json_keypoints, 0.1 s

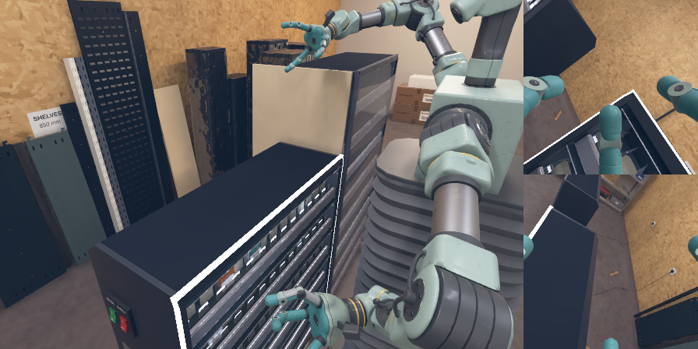R 525 -50 527, 23 93 -29, 97 -21 12, 142, tips 0 -82 147, 71 41 147, -71 41 147. L 248 571 120, 70 71 11, -1 -15 99, 63, tips 0 54 147, 47 -28 147, 8 4 130. Camera 57 902 616, 48 -76 -45, -85 -53 0
{"right": {"points": [496.8, -160.9, 562.3, 445.9, -32.9, 517.5, 603.4, -66.3, 536.6], "thumb": [0.0, -81.8, 146.7], "index": [70.7, 40.8, 146.7], "middle": [-70.7, 40.8, 146.7]}, "left": {"points": [164.4, 486.2, 105.9, 247.3, 565.2, 160.7, 248.5, 577.3, 78.8], "thumb": [0.0, 54.1, 146.7], "index": [47.2, -27.5, 146.8], "middle": [8.4, 4.4, 130.1]}}

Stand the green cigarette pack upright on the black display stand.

{"right": {"points": [497.1, -160.9, 562.0, 446.3, -32.8, 517.3, 603.8, -66.3, 536.5]}, "left": {"points": [162.3, 463.6, 86.4, 258.3, 521.8, 145.5, 256.2, 546.6, 66.9], "thumb": [0.0, 54.1, 146.9], "index": [47.8, -27.8, 147.1], "middle": [8.3, 4.4, 130.1]}}
